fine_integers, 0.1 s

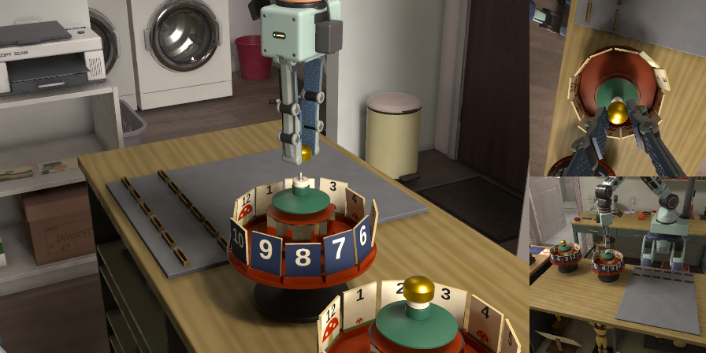R 521 -302 241, -1 1 -100, 87 50 0, 29. Base. Camera 119 -1088 582, 37 84 -40, 91 -42 -3
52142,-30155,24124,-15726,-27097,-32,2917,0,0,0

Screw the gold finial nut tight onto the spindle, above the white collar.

52086,-30285,23524,-15284,-27427,54,2101,-22,-5,-1
